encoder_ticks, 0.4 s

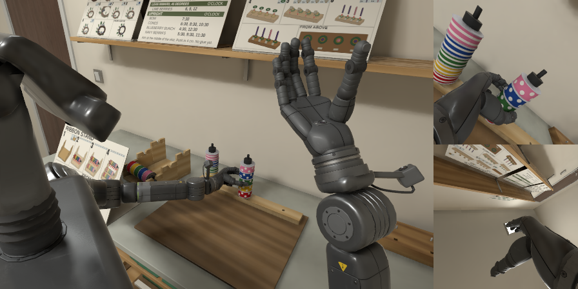R joints 53 17 -15 124 -90 17 -17, 368 -96 662, -7 7 99, 33 94 -5, 96, tips 15 -12 123, 21 106 124, 4 106 125, -13 107 122, -28 104 102. L joints 30 46 -39 84 -24 -26 163, 649 345 114, 83 -52 -21, -53 -85 0, 59, tips 15 -10 124, 23 -84 125, 6 -84 126, -10 -40 66, -21 -39 60. Torso joints 344. Base. Camera 39 -307 692, 53 73 -43, 82 -58 2
2646,2243,1877,3456,1023,2243,1858,96,15,-12,123,21,106,124,4,106,125,-13,107,122,-28,104,102,2389,2574,1606,3002,1774,1748,3906,59,15,-10,124,23,-84,125,6,-84,126,-10,-40,66,-21,-39,60,344,0,0,2048

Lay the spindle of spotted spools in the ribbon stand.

2645,2242,1877,3456,1026,2243,1854,96,15,-12,123,21,106,124,4,106,125,-13,107,122,-28,104,102,2391,2553,1619,2986,1779,1754,3882,38,16,-40,119,23,-68,124,6,-70,123,-10,-40,63,-21,-39,57,344,0,0,2048
